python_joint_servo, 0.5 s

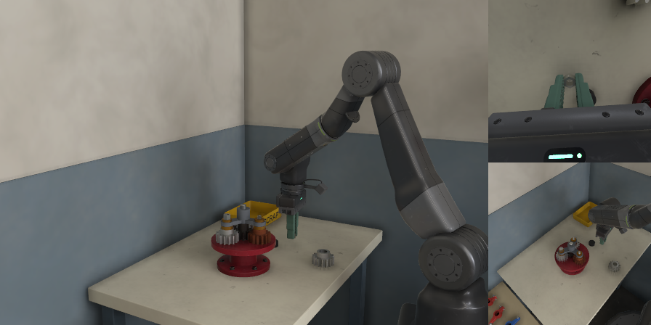R joints 23 37 86 0 57 -21, 490 -253 837, 0 0 -100, 4 100 0, 16. Torso joints 349. Base. Camera 103 1085 1347, 36 -91 -21, -93 -37 -1
arm.servo_j([0.401, 0.650, 1.503, 0.001, 0.991, -0.365])
arm.gripper.move(0.016)
torso.move(0.349)
base.move(0.000, 0.000, 0.000)

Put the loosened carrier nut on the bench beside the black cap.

arm.servo_j([0.401, 0.689, 1.521, 0.002, 0.936, -0.276])
arm.gripper.move(0.028)
